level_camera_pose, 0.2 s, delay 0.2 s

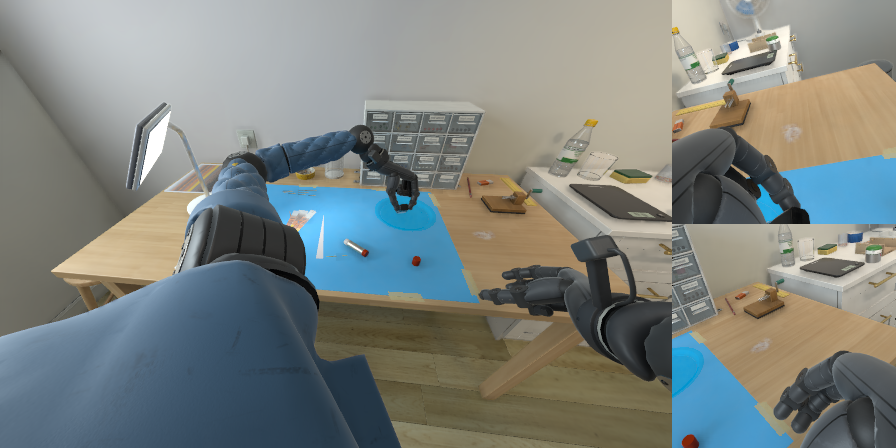R 272 311 221, -40 74 55, 87 12 47, 53, tips 17 12 124, 27 82 125, 6 82 125, -13 40 67. L 194 361 538, 14 93 -33, -97 6 -23, 8, tips 14 -28 123, 25 -62 124, 6 -44 65, -13 -41 58. Camera 473, 0 62 78, 100 0 0
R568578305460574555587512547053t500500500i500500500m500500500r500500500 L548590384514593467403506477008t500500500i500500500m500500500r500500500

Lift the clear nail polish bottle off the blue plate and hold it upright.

R561583320446548569582512556054 L549583362530574439414493449000t508477492i498522491m500499498r500499499
